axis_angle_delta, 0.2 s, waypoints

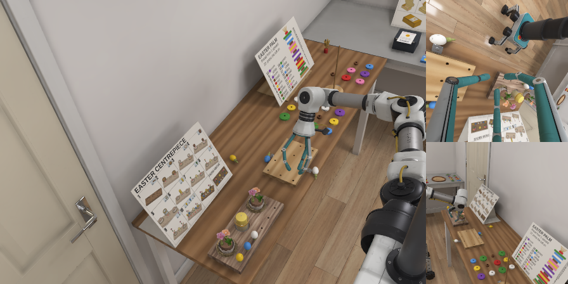R 436 -487 146, -7 49 -87, 9 87 48, 39, tips 0 -26 199, 22 13 199, -22 13 200. Base. Camera 21 509 1388, 45 -55 -70, -83 -55 -10

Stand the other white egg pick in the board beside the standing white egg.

position: -0.4 -5.4 -0.5; rotation: -0.25 -0.36 0.90 16.4; gripper: 3.9; thumb: 0.0 0.0 0.0; index: 0.0 0.0 0.0; middle: 0.0 0.0 0.0
base: 0.0 0.0 0.0
